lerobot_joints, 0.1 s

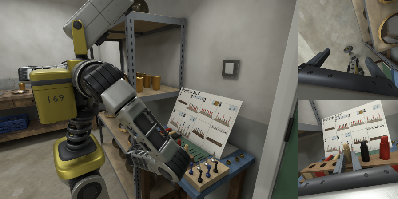R joints 31 30 -105 100 -69 -91 -65, 389 -88 60, 99 7 7, 7 -100 0, 20. L joints 94 139 -106 134 -101 83 -133, 120 471 144, 0 0 -100, 78 -63 0, 110. Torso joints 485. Base. Camera -79 -628 482, 54 80 -28, 83 -56 -2
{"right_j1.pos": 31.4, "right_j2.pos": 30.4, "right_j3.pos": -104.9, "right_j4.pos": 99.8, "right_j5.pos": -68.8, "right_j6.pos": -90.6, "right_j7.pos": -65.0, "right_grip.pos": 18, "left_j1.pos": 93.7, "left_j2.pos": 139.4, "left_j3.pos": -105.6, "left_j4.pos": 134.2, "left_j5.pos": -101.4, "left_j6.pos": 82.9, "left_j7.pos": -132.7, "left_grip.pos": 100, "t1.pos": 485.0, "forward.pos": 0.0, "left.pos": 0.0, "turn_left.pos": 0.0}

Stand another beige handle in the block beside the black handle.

{"right_j1.pos": 31.3, "right_j2.pos": 30.3, "right_j3.pos": -104.9, "right_j4.pos": 99.3, "right_j5.pos": -68.7, "right_j6.pos": -90.4, "right_j7.pos": -64.7, "right_grip.pos": 0, "left_j1.pos": 93.7, "left_j2.pos": 139.4, "left_j3.pos": -105.6, "left_j4.pos": 134.2, "left_j5.pos": -101.5, "left_j6.pos": 82.8, "left_j7.pos": -132.7, "left_grip.pos": 100, "t1.pos": 485.1, "forward.pos": -0.1, "left.pos": 0.0, "turn_left.pos": 0.0}
